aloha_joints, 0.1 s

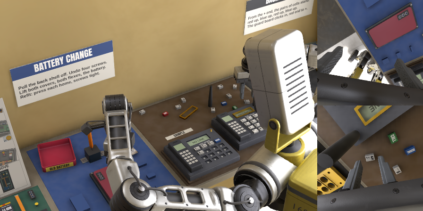R joints 124 75 -123 99 -82 88 63, 408 -419 39, 0 1 -100, 66 75 0, 34. L joints 132 56 -110 100 -65 101 -111, 410 280 186, 0 0 -100, 45 -89 0, 110. Torso joints 222. Base. Camera -405 1052 1235, 52 -61 -60, -77 -64 -1
[2.301, 0.974, -1.918, 1.748, -1.133, 1.764, -1.929, 1.00, 2.156, 1.315, -2.155, 1.728, -1.427, 1.534, 1.091, 0.31, 0.222, 0.000, 0.000, 0.000]

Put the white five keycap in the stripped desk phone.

[2.300, 0.973, -1.918, 1.747, -1.133, 1.764, -1.929, 1.00, 2.142, 1.319, -2.159, 1.735, -1.436, 1.516, 1.093, 0.31, 0.222, 0.000, 0.000, 0.000]
